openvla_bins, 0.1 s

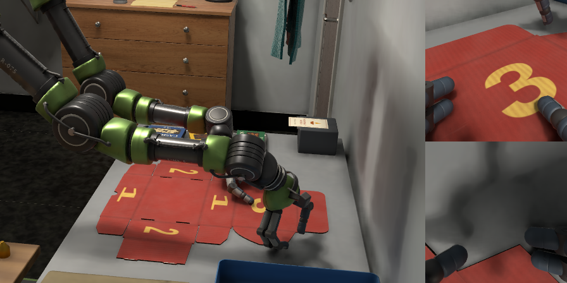R 171 214 1315, 24 93 28, -74 36 -57, 50, tips 0 -33 129, 12 32 131, -12 37 132. L 120 123 1505, 67 65 -35, -68 35 -65, 79, tips 0 48 145, 12 -47 147, -12 -48 146. Camera 1486, 3 -92 -38

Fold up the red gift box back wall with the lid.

128 124 126 128 128 128 70 128 128 128 128 128 128 128 127 127 128 128 128 128 128 128 165 128 128 128 128 128 128 128 128 128
